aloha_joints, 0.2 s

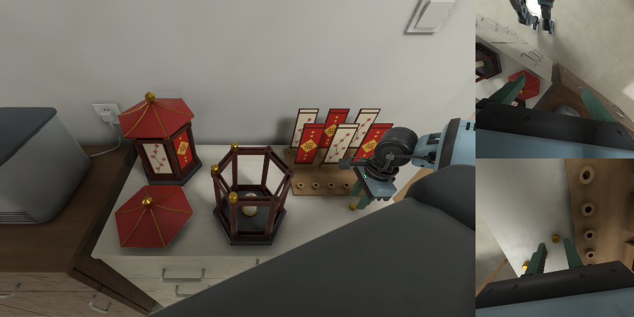R joints 75 93 -90 117 -101 67 -42, 290 -491 53, -1 0 -100, 92 -38 -1, 35. L joints 124 56 -75 132 -56 105 -97, 270 226 372, 0 0 -100, 0 100 0, 110. Torso joints 502. Base. Head -23 46. Camera 109 -32 578, 64 -27 -72, -39 -92 0
[2.169, 0.980, -1.305, 2.312, -0.984, 1.838, -1.696, 1.00, 1.308, 1.629, -1.563, 2.038, -1.756, 1.161, -0.731, 0.31, 0.502, 0.000, 0.000, 0.000, -0.396, 0.798]

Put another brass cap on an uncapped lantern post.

[2.168, 0.981, -1.305, 2.312, -0.984, 1.838, -1.696, 1.00, 1.290, 1.621, -1.575, 2.015, -1.768, 1.130, -0.739, 0.31, 0.502, 0.000, 0.000, 0.000, -0.394, 0.797]
